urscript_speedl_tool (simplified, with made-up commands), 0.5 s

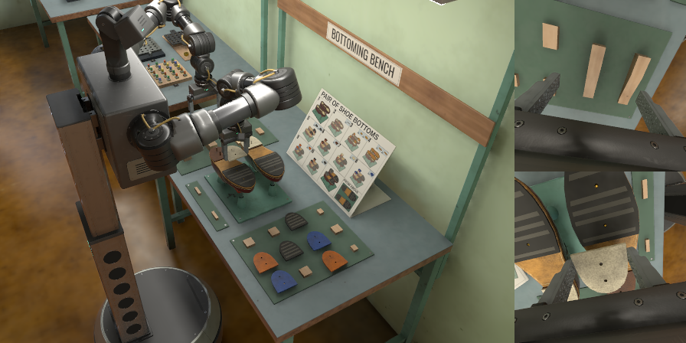R -75 1119 1381, 0 100 0, -87 0 -49, 72. L -205 1123 1665, 0 100 0, -87 0 -49, 108. Base. Camera 1315, 0 66 75, 100 0 0

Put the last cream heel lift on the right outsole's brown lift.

right: speedl(in_tool([-0.149, 0.033, 0.055, 0.00, 0.00, -0.02]), a=5)
right: rq_move(93)
left: speedl(in_tool([0.000, 0.000, 0.000, 0.00, 0.00, 0.00]), a=5)
left: rq_move(5)
set_base([0.000, 0.000, 0.000])
